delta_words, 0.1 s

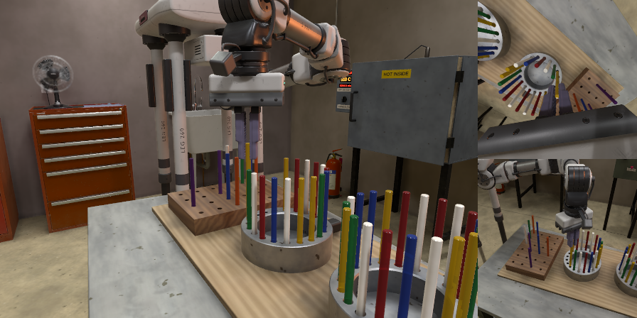R 13 108 506, 0 100 0, -98 0 18, 7. Base. Camera 289, 0 23 97, 100 2 0

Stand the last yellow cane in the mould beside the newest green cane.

R left 1 down 8 close 7 B500500500
